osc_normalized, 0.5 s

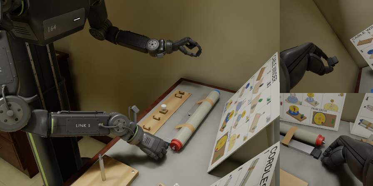R 495 -23 12, 3 53 -85, 100 -6 0, 0, tips 12 31 104, 13 48 106, 5 37 62, -8 34 55, -18 33 50. L 449 438 195, 85 17 -50, -45 -27 -85, 11, tips 13 -24 105, 13 -56 105, 6 -38 53, -9 -35 47, -18 -35 43. Base. Camera 792 -622 639, -45 73 -51, 86 50 -4

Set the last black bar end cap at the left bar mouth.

[0.002, 0.002, -0.001, 0.000, 0.000, 0.000, 0.98, 0.007, -0.002, 0.003, 0.000, 0.000, 0.000, 0.000, 0.000, 0.000, 0.000, 0.000, 0.000, 0.000, 0.000, 0.000, 0.069, 0.026, -0.290, -0.040, 0.474, -0.244, 1.00, 0.000, 0.000, 0.000, 0.000, 0.000, 0.000, 0.000, 0.000, 0.000, 0.000, 0.000, 0.000, 0.000, 0.000, 0.000, 0.000, 0.000, 0.000]
